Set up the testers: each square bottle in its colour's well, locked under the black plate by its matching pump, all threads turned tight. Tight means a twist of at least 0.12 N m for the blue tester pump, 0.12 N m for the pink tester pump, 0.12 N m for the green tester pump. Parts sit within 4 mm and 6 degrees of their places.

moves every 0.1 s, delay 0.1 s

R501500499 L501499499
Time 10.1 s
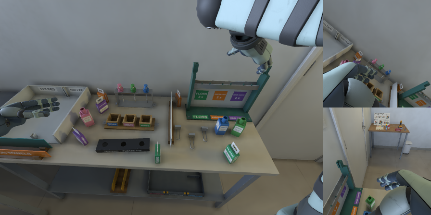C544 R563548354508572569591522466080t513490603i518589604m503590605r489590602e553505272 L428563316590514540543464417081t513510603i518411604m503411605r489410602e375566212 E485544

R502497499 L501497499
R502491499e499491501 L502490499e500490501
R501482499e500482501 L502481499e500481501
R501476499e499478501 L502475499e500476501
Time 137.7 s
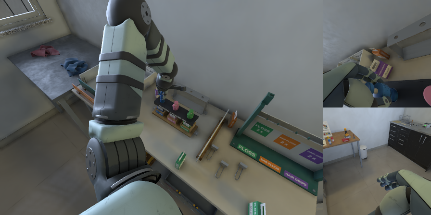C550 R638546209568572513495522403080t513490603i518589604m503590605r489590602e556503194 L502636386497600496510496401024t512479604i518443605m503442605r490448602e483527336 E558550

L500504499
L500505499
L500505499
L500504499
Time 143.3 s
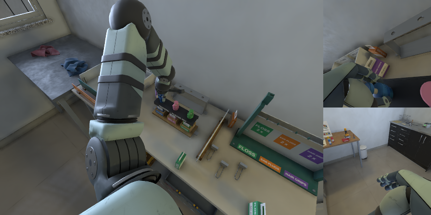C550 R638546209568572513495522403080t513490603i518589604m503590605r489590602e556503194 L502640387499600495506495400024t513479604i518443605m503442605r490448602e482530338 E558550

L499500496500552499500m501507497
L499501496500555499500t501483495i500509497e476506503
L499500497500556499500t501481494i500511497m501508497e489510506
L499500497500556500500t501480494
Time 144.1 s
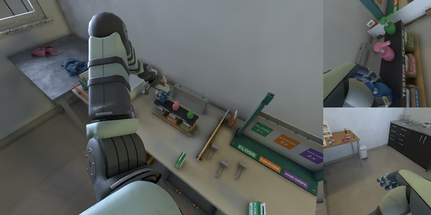C550 R638546209568572513495522403080t513490603i518589604m503590605r489590602e556503194 L501641386495600502400495507023t513479604i518444605m504442605r490448602e468541344 E558550

L497500499500555500500
L498500499500555499500
L498500499500555500500
L498500500500555500500
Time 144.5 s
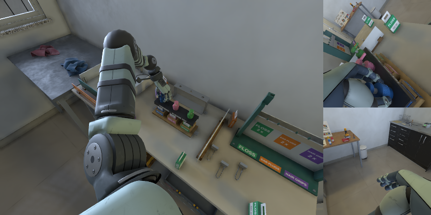C550 R638546208568572513495522403080t513490603i518589604m503590605r489590602e556503194 L500641386498600505437495578023t513479604i518444605m504442605r490448602e473553349 E558550

L498500500500555500500
L499500500500552500500
L500500499499534500500
L500500499500513500500
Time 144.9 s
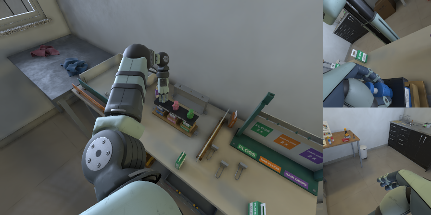C550 R638546208568572513495522403080t513490603i518589604m503590605r489590602e556503194 L499641387502600505502495600023t513478604i518444605m504442605r490448602e482562351 E558550

Lt502483495i499509498
Lt502481494i499510497
L500500498t502484496i499508498m500507498
L502500498500499501500t501494498i500503499m500503499
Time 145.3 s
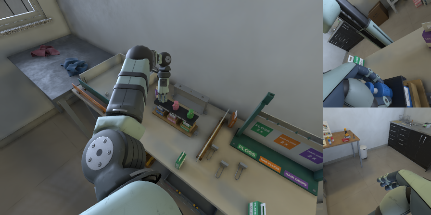C550 R638546208568572513495522403080t513490603i518589604m503590605r489590602e556503194 L500641387502600505504495600023t513479604i518443605m504442605r490448602e483562351 E558550

L503499498500498501500t499500500i501500500m500499500
L502499498500498500500t500501500i500499500r500499500
L501499498500498499500m500499500r500498500
L500499498500492500500t500501500i500499500m500499500
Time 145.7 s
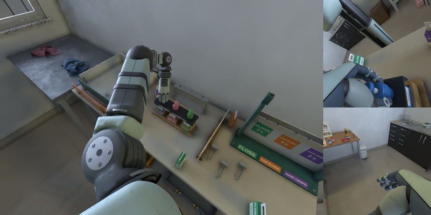C550 R638546208568572513495522403080t513490603i518589604m503590605r489590602e556503194 L500641387501600505501495600027t513481604i518442605m503440605r490447602e483562351 E558550

L500499498500485500500t500502500i500497500m500497500r500497500
L501499497500474500500t500507500i500493500m500493500r500492500
L501499497500465500500t500509500i499489500m500490500r500486500
L501498497500457500500t500511500i499489500m500489500r500487500
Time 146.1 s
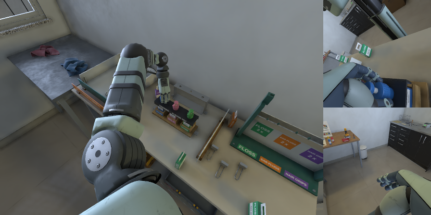C550 R638546208568572513495522403080t513490603i518589604m503590605r489590602e556503194 L501641386500600505466495594039t513486604i518435606m503434605r489439602e477559351 E558550

L501498497500451500500t500508500i500492500m500492500r500487500
L501498497499447500500t500505500i500496500m500496500
L501499498499444500500m500499500e477471489
L501499500500442500500
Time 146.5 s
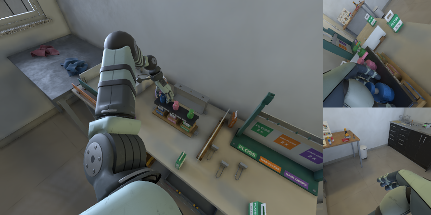C550 R638546208568572513495522403080t513490603i518589604m503590605r489590602e556503194 L502641386497600502410497543055t513494604i518427606m503426605r489427603e468547347 E558550

L501499500500442500500
L501499500501441499500
L500499500501441500500e505475487
L499499501501442500500e522477489
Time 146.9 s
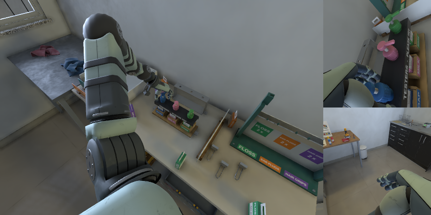C550 R638546208568572513495522403080t513490603i518589604m503590605r489590602e557503194 L502641386497600499409497458055t513494604i518427606m503426605r489426602e465536341 E558550

L500499501501442500500e532480491
L500499500501445499500
L499499500501449499500
L498499500501451500500t500496500i500502500m500503500r500503500
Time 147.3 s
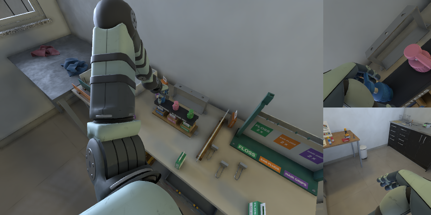C550 R638546209568572513495522403080t513490603i518589604m503590605r489590602e556503194 L501641387500600498468498405055t513494604i518427606m503426605r489426602e477529338 E558550

L498499499501451501500t500494500i500504500m500505500r500504500
L499499498502455500500i500504500r500505500
L500498498502472500500t500495500i500504500m500505500r500505500
Lt500496500i500505500m500505500r500505500
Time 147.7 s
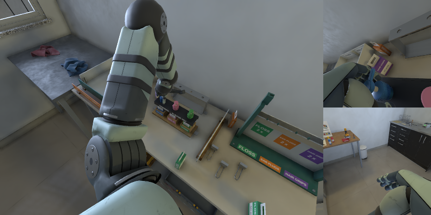C550 R638546209568572513495522403080t513490603i518589604m503590605r489590602e556503194 L501641387500600500526500404045t513489604i518431606m503431605r490431603e493530336 E558550

L498499499500498500500t500496500i500505500m500505500r500505500
Lt500496500i500505500m500504500r500505500
Lt500496500i500506500m500505500r500506500
Lt500496500i500506500m500504500r500506500
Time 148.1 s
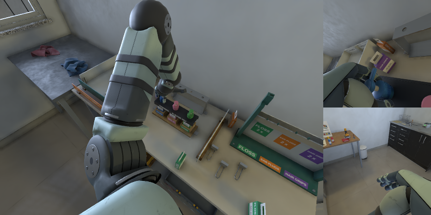C550 R638546208568572513495522403080t513490603i518589604m503590605r489590602e556503194 L501641387500600500528500404034t513484604i518438606m503437605r490438603e494530336 E558550

Lt500496500i500506500m500504500r500506500
Lt500496500i500506500m500504500r500506500
Lt500496500i500501499m500504500r500506500
Lt500501500m500504500r500506500
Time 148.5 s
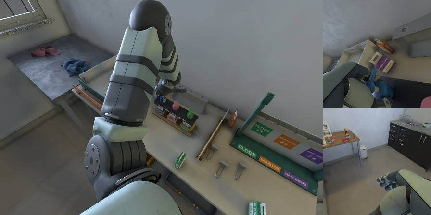C550 R638546209568572513495522403080t513490603i518589604m503590605r489590602e556503194 L501641387500600500528500404027t513481605i518441606m503442605r490445603e493530336 E558550

Lm500504500r500506500
Lt500492498i500507499m500501499r500501500
Lt501483496i500510498m500502499
L500499499500502500500t501482496i500510498
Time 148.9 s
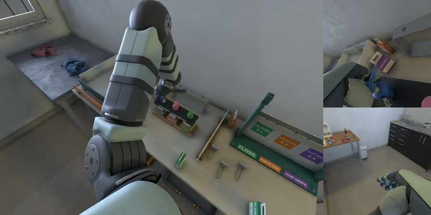C550 R638546209568572513495522403080t513490603i518589604m503590605r489590602e556503194 L501641387500600500528499404025t512480604i518443605m503443605r490449603e494530336 E558550

L500499499500518500500i499510498m500503499
L499499498500537500500t502485496m500504499
L499499498500547499500t502485496i499511497
L499499498500549499500t502484496i499512497
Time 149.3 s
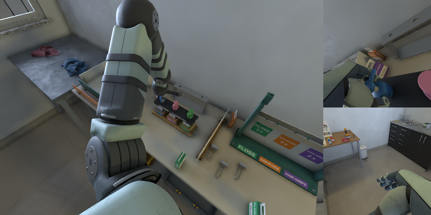C550 R638546208568572513495522403080t513490603i518589604m503590605r489590602e556503194 L501641387500600499484499401024t513479604i518442606m503443605r490448603e481529338 E558550

L500499498500550499500t501483495i499513496m501505498
L501499498500554499500t501481494i499514496m501506498
L501499498500558499500t501480494i500515496
L500499499500559499500
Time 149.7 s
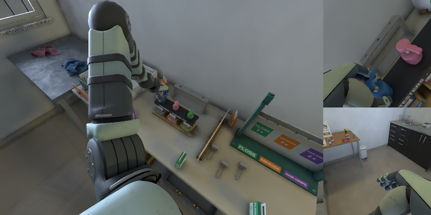C550 R638546209568572513495522403080t513490603i518589604m503590605r489590602e556503194 L501641386500600499419499442024t513479604i517442605m504443605r490448603e469534341 E558550

L499499499500559500500
L499499498501559499500
L500499498500559499500
L499499498500559500500
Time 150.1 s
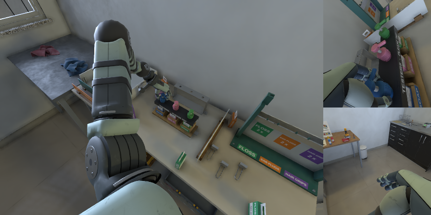C550 R638546208568572513495522403080t513490603i518589604m503590605r489590602e556503194 L501641386500600500403500525024t513479604i518442606m504443605r490448603e469547347 E558550

L499499498500559500500
L499499498500558500500
L498499499500558500500e518536508
L498499499500558500500
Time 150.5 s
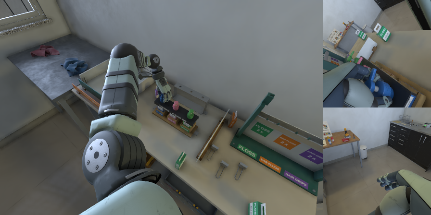C550 R638546208568572513495522403080t513490603i518589604m503590605r489590602e556503194 L501641387500600501457499590024t513479604i518442606m504443605r490448603e474563352 E558550

L499499498499552500500t500486496i499510497m500504499
L499499498499530500500t500496499i500503499m500501499
Lt500501500i500499500m500499500
Lr500499500
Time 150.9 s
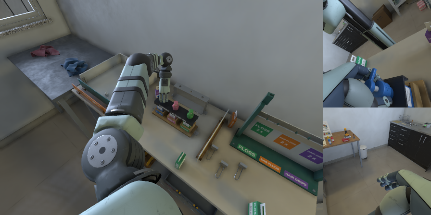C550 R638546208568572513495522403080t513490603i518589604m503590605r489590602e555503194 L500641387500600500504500600026t513480604i519441606m504442605r490448603e481569352 E558550

L499499498501497500500t500501500i500499500m500499500r500498500
L500499497501491500500m500499500r500498500
L500498497500484500500t500503500i500497500m500496500r500496500
L500498498500474500500t500507500i500494500m500493500r500491500
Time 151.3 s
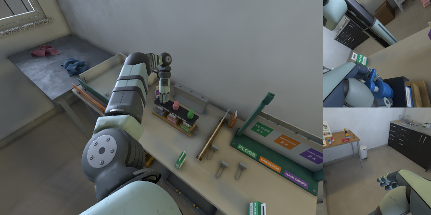C550 R638546208568572513495522403080t513490603i518589604m503590605r489590602e556503194 L501641387500600500495500600029t513482604i519440606m504441605r489446603e481568352 E558550

L500499498500464500500t500509500i499491500m500490500r500487500
L499499498500453501500t500510500i499490500m500489500r500486500
L499498498500445501500t500508500i499492500r500488499
L499498497500442500500
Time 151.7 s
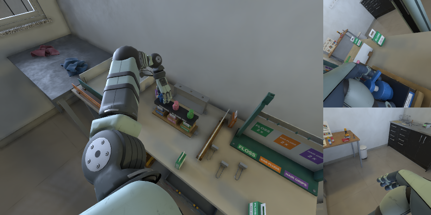C550 R638546208568572513495522403080t513490603i518589604m503590605r489590602e556503194 L501641387499600500440499580049t513491605i518430606m503430605r489432603e473563351 E558550

L499498497501441500500e489457488
L500498498501441500500
L500499498501442501500
L500500498500442501500
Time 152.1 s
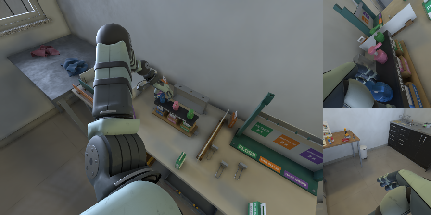C550 R638546208568572513495522403080t513490603i518589604m503590605r489590602e556503194 L501641386499600499400499494055t513495605i517427606m503427605r489426602e468541345 E558550

L500500498500441500500
L500499498501441500500
L501499498501443501500
L501499498501447501500
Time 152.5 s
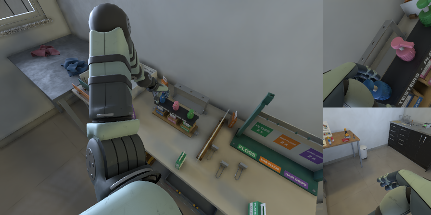C550 R638546209568572513495522403080t513490603i518589604m503590605r489590602e557503194 L501642386500600499440499420055t513495605i517427606m503427605r489426602e473531339 E558550

L501499499501451501500t500499500i500498500r500501500e534492493
L501499500500453501500t500496500i500502500m500504500r500504500
L500499502500452500500t500494500i500503500m500505500r500505500
L499499502501456500500m500505500r500505500
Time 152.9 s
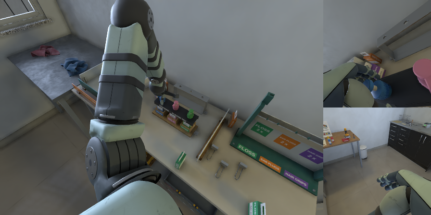C550 R638546209568572513495522403080t513490603i518589604m503590605r489590602e556503194 L501641386500600499507499400050t513492605i517428606m503430605r489430602e489529337 E558550

L499499501501474500500t500496500i500503500m500505500r500505500
L499499499501491500500t500496500i500503500m500505500r500505500
Lt500496500i500503500m500505500r500505500
Lt500496500i500504500m500505500r500505500
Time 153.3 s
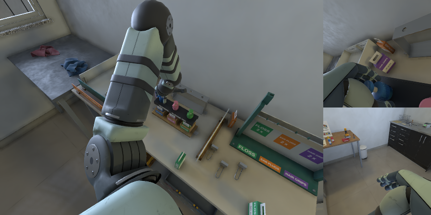C550 R638546208568572513495522403080t513490603i518589604m503590605r489590602e556503194 L501641387501600500530500404040t513487605i517432606m504436605r489436602e494530336 E558550

Lt500496500i500505500m500505500r500505500
Lt500496500i500505500m500505500r500505500
Lt500496500i500506500m500505500r500504500
Lt499496500i500507500m500505500r500504500
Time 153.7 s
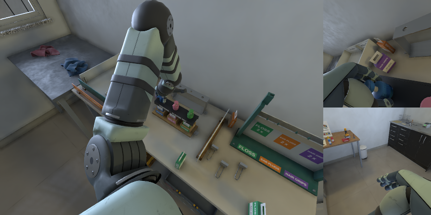C550 R638546209568572513495522403080t513490603i518589604m503590605r489590602e556503194 L501641387501600500529500404032t513483605i517437606m504441605r489441602e495530336 E558550

Lt499496500i500507500m500499500r500504500
Lt499500500i500507500r500504500
Lt500497499i500503499m500502499r500505500
Lt501489497i500507498m500505499
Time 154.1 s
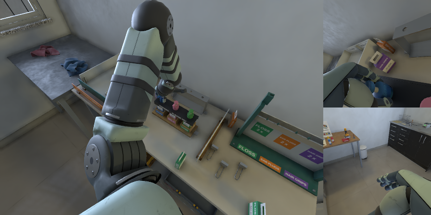C550 R638546209568572513495522403080t513490603i518589604m503590605r489590602e556503194 L501641387501600500529500404027t513482605i517443606m503441605r489446602e495530336 E558550

Lt501483496i500508497m500506499
Lt501485497
Lt501485496i500509497
Lm500505498
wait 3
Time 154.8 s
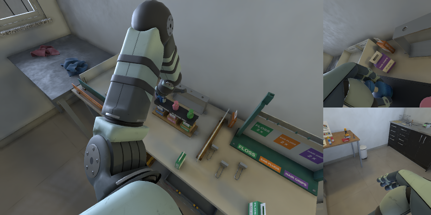C550 R638546209568572513495522403080t513490603i518589604m503590605r489590602e556503194 L501641387501600500529500404024t513480604i518443605m503443605r490449602e495530336 E558550

L500498499500506500500
L500499499500524500500
L500499498499541500500
L499499498500548499500
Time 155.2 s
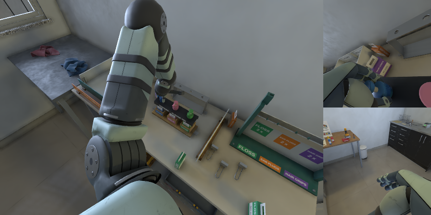C550 R638546208568572513495522403080t513490603i518589604m503590605r489590602e555503194 L501641387500600499498499400024t513480604i518443605m503443605r490449602e486529337 E558550

L499499498500549499500t501483495i499511497m501506498
L500499498500551499500t501481495i499512497
L501499498500556499500t501480494i499513497m501507498
L500498499500559499500
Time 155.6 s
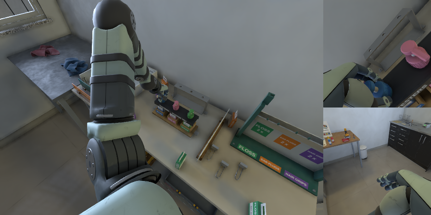C550 R638546209568572513495522403080t513490603i518589604m503590605r489590602e556503194 L502641386500600499430499429024t513479604i518443605m504443605r490449602e471532340 E558550

L500498499500560499500i499513496
L499499498501559499500
L499499498501559499500
L499499498500559500500
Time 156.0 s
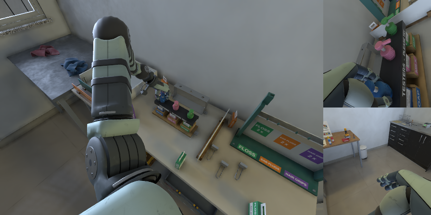C550 R638546208568572513495522403080t513490603i518589604m503590605r489590602e556503194 L501641386500600500400500509024t513479604i517443605m504443605r490449602e469544346 E558550

L500499498500559500500
L499498498500559500500
L498498499500559500500
L498499499500558500500e519535507
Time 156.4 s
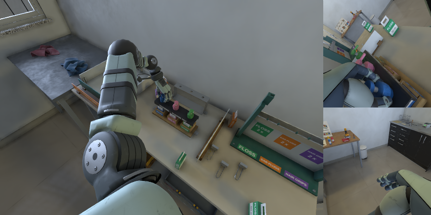C550 R638546208568572513495522403080t513490603i518589604m503590605r489590602e556503194 L501642386500600501435499576024t513479604i517443605m504443605r490449602e471557350 E558550

L498499499500558500500
L500499498499547500500t500489497i500507498m500504498
L500499498499523500500t500499500i500501500m500501500
L499498497t500501500i500499500m500499500r500499500
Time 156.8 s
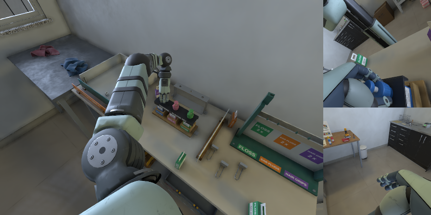C550 R638546208568572513495522403080t513490603i518589604m503590605r489590602e556503194 L501642387500600500504500600025t513480604i518442605m503443605r490449602e481569352 E558550

hold
L499499497501498500500t500501500i500499500m500499500r500498500
L500499497501497500500i500499500m500499500r500498500
L500498497500494500500t500504500i500496500m500495500r500495500
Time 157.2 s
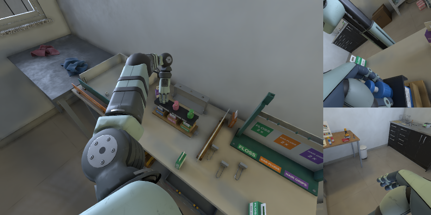C550 R638546208568572513495522403080t513490603i518589604m503590605r489590602e556503194 L501642386500600501502499600028t513482605i517441606m503441605r489447602e482569352 E558550

L500498497500490501500t500508500i500493500m500492500r500489500
L500499497500487500500t500510500i500490500m500490500r500488501
L499499498500484500500t499510500i500490500m500490500r500487501
L499499498500482500500m500493500r500489500
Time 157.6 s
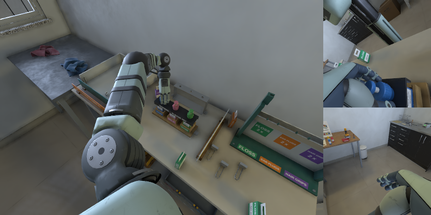C550 R638546208568572513495522403080t513490603i518589604m503590605r489590602e556503194 L501641386500600500483500599048t513491605i518431606m503431605r489434603e478567352 E558550

L500499498500481500500
L501498498500473500500t500501500
L501498498501458500500
L502499497501447500500
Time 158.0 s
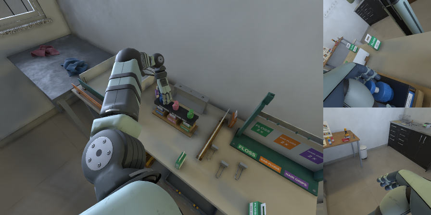C550 R638546208568572513495522403080t513490603i518589604m503590605r489590602e556503194 L501642386499600500443499582055t512495605i518427606m503427605r489427602e473561351 E558550

L501498497500442500500
L501498499500441500500e492459488
L500499500500441500500
L500500500500441501500
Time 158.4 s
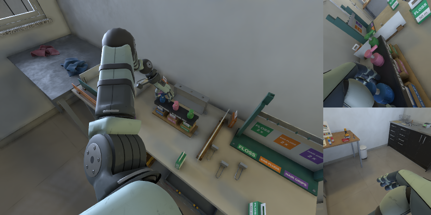C550 R638546208568572513495522403080t513490603i518589604m503590605r489590602e556503194 L502642386500600499400500510055t513495605i518427606m503427605r489427602e470545346 E558550

L500499500500442501500
L500499500501442501500
L499499500501441501500
L499499500501443501500t500497500i500502500m500503500r500503500e520483489
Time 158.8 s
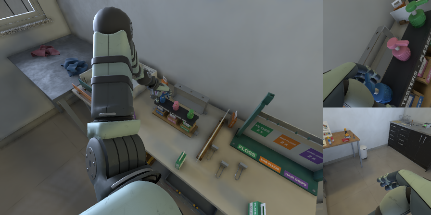C550 R638546209568572513495522403080t513490603i518589604m503590605r489590602e556503194 L502642387500600499422499438055t513495605i518427606m503427605r489427602e471535342 E558550

L499499500501448500500t500493500i500505500m500507500r500507500
L499499500501450500500t500490500i500509500m500505500r500505500
L499499499500451501500t500496500i500504500m500505500r500505500
L499499498500451501500t500496500i500504500m500505500r500505500
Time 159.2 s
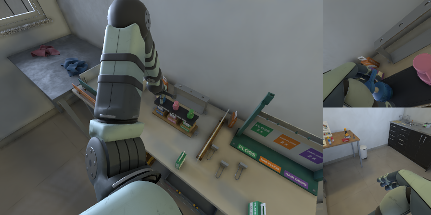C550 R638546209568572513495522403080t513490603i518589604m503590605r489590602e556503194 L501642387500600499496499400041t513487605i517434606m503433606r489433602e487529337 E558550

L499499498501463501500t500500499m500501500
L499499499501482500500t500494499i500505499m500501499
Lt500499500i500502500m500502500
Lt500498500i500502500m500501500
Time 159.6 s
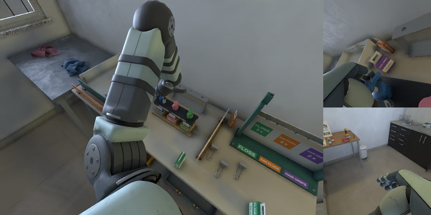C550 R638546208568572513495522403080t513490603i518589604m503590605r489590602e555503194 L501641387500600500530500404034t513484604i517438605m503436605r489437602e495531336 E558550

Lt501491499i500506499m500504499
Lt500500501i500499500m500501500
Lt500502500i500498500
L501500499
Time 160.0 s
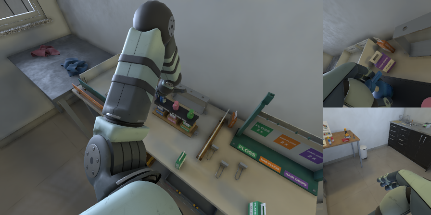C550 R638546209568572513495522403080t513490603i518589604m503590605r489590602e556503194 L501641387501600500529499404031t513482604i517439605m503438605r489437602e496531336 E558550

hold
hold
hold
L500499498500501500500t500497500i500504500m500504500r500504500
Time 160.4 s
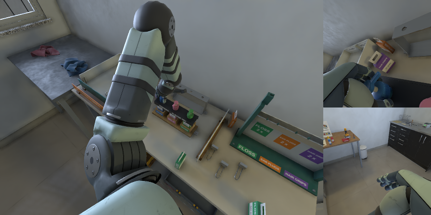C550 R638546209568572513495522403080t513490603i518589604m503590605r489590602e556503194 L501642387501600500529499404034t513484604i517437605m503438605r489437602e496531336 E558550

L502499498500502500500t500496500i500505500m500505500r500505500
Lt500496500i500505500m500505500r500505500
Lt500496500i500505500m500505500r500505500
Li500502500m500501500r500505500
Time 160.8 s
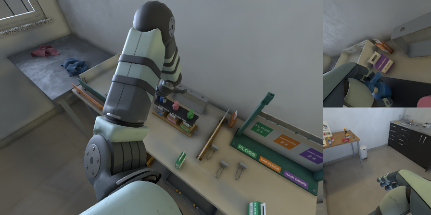C550 R638546209568572513495522403080t513490603i518589604m503590605r489590602e556503194 L502642387500600500528499404027t513482604i517442606m503442606r489443602e496531336 E558550

L499499499500504500500t501487497i500507498m500503498r500504500
L500499498500521500500t502478493i500512496m500506497
L500500498500538500500t502476492i500513496m500507497
L499499498500546499500t501483495i499510497m500507498r500501500
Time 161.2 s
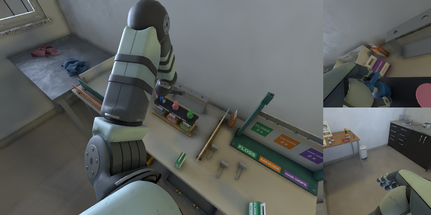C550 R638546209568572513495522403080t513490603i518589604m503590605r489590602e555503194 L502642387500600499499499400024t514478604i518443605m503442605r489446602e488529337 E558550

L498499498500548499500i499511497r500502500
L499499499500550499500
L501499499500552499500t500481495i500512497m501508498
L501499499500553499500t500478493i500514496
